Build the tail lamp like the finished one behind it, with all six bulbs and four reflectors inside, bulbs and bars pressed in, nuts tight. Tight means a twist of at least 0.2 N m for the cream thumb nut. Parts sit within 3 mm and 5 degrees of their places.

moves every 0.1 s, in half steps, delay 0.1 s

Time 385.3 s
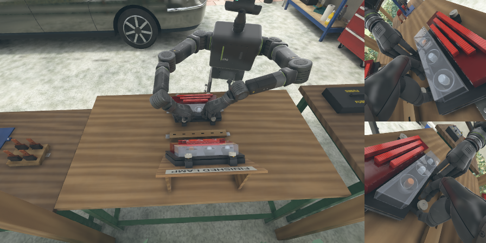C551 R502684404505600501597495523030t515525624i524570625m506570625r490540566l479540559e479637470 L538684410495600500600505505035t511480625i523431625m506431625r490460566l479461559e638625430

L542498508t511487498
L564498502t511488498i501500500
L553496484
L530498465t503503501
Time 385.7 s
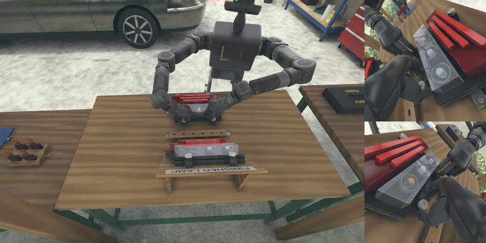C551 R501684404505600501597495523030t515525624i524570625m506570625r490540566l479540559e478637470 L545684409495600500600505504024t520467623i524430625m506426626r490460566l479461559e646626430

L517500447t495507502m499508498e492516497
L500502446t493508502i499500500m499512497e475514496
L468502462m499513497e448508496
L447502492t497503500i497510499m500504499
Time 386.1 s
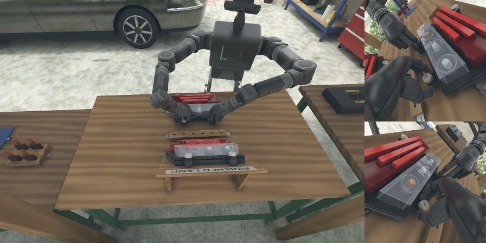C551 R501684404505600501597495523030t515525624i524570625m506570625r490540566l479540559e479637470 L545684401495600500600505504031t517474625i525424626m506431625r490460566l479461559e641629430

L453496526m500499500
L478496544i500501500m500497501
L493496555
L509498554t508495500
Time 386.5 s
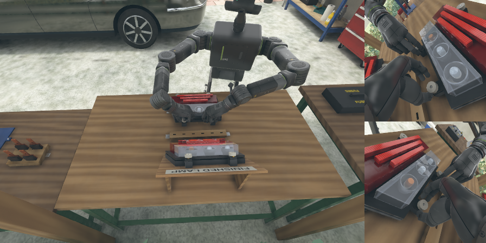C551 R502684403505600501597495523030t515525624i524570625m506570625r490540566l479540559e479637470 L538684404496600499600505505035t506482624i523432625m506431625r490460566l479461559e638627430

L541496539t513490500i500499500e548484505
L562496506t509489499
L553498481t507496500
L530498462t502500500
